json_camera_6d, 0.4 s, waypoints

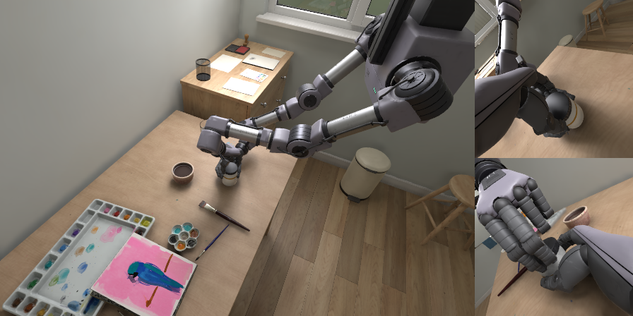R -34 75 1128, 4 89 -44, -99 0 -10, 53, tips 15 12 124, 23 79 125, 5 81 125, -12 43 56, -28 41 51. L -29 41 1101, -7 70 71, -71 47 -53, 56, tips 13 -11 124, 24 -82 125, 5 -81 125, -11 -40 62, -27 -38 57. Base. Camera 902, 7 -70 -71
{"right": {"position": [-0.034, 0.075, 1.128], "rotation": [0.091, -0.446, -0.890, -0.995, -0.003, -0.100], "gripper": 0.053, "thumb": [0.015, 0.012, 0.124], "index": [0.023, 0.079, 0.125], "middle": [0.005, 0.081, 0.125], "ring": [-0.012, 0.043, 0.056], "little": [-0.028, 0.041, 0.051]}, "left": {"position": [-0.029, 0.041, 1.101], "rotation": [0.703, 0.539, -0.464, -0.708, 0.466, -0.531], "gripper": 0.056, "thumb": [0.013, -0.011, 0.124], "index": [0.024, -0.082, 0.125], "middle": [0.005, -0.081, 0.125], "ring": [-0.011, -0.040, 0.062], "little": [-0.027, -0.038, 0.057]}, "base": [0.000, 0.000, 0.000]}

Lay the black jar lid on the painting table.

{"right": {"position": [-0.033, 0.076, 1.127], "rotation": [0.085, -0.447, -0.891, -0.996, 0.000, -0.095], "gripper": 0.038, "thumb": [0.020, 0.056, 0.110], "index": [0.021, 0.057, 0.120], "middle": [0.005, 0.058, 0.118], "ring": [-0.012, 0.042, 0.056], "little": [-0.028, 0.041, 0.051]}, "left": {"position": [-0.029, 0.040, 1.102], "rotation": [0.992, -0.033, 0.124, 0.110, 0.710, -0.696], "gripper": 0.041, "thumb": [0.019, -0.056, 0.110], "index": [0.022, -0.058, 0.120], "middle": [0.005, -0.059, 0.118], "ring": [-0.011, -0.041, 0.058], "little": [-0.027, -0.038, 0.054]}, "base": [0.000, 0.000, 0.000]}
